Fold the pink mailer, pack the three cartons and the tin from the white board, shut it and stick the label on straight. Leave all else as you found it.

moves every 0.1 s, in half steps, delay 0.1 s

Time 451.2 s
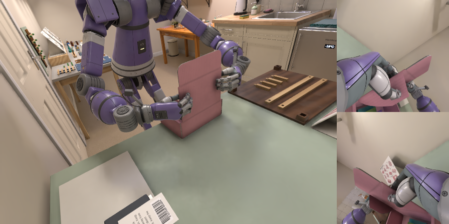C533 R506575383567500575575500433002t513533623i518550624m505551624r487550620e407568418 L538575407406500467467500594033t514486624i521438625m504439625r487438621e554556512

L499498498i500505500m500505500r500505500
L499498498i500505500m500505500r500505500
Li500505500m500505500r500505500
Rm500494497r501497499 Li500505500m500501500r500505500
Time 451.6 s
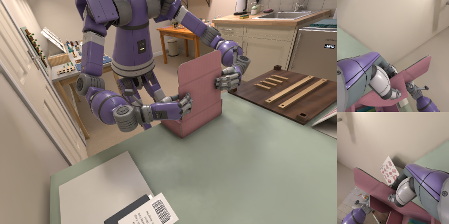C533 R506575383567500575575500433002t513533623i518550624m505551624r487550620e407568418 L538575406406500467467500594027t513486624i521444626m504444626r487444622e554556512

Lt502488499i500503499m500502499r500505500
Lt503475496i499508496m500504497
Lt504465492i499513493m500508496r501505498
Lt503470491i499515492m501509495r501507497
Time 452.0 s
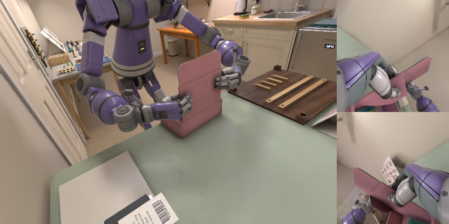C533 R506575383566500575575500434002t513533623i518550624m505551624r488550620e407568418 L538575406406500467467500594018t514480624i521447625m504447625r487449622e554556512

L500500500t502478493i499517493m501511496r501507497
Lt502479492i497517493m501511496
Lt501477492
Lt502474491i498518492m501511496r502505498
